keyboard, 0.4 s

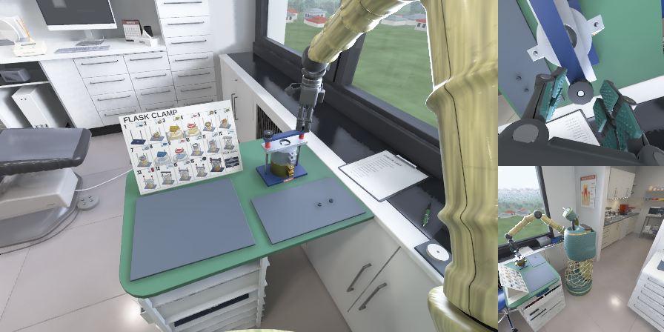R 209 427 760, -1 100 1, 28 0 96, 52. Base. Head -5 40. Camera 653, 0 64 76, 100 0 0

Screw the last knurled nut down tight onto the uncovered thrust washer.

> r21 s1 z36
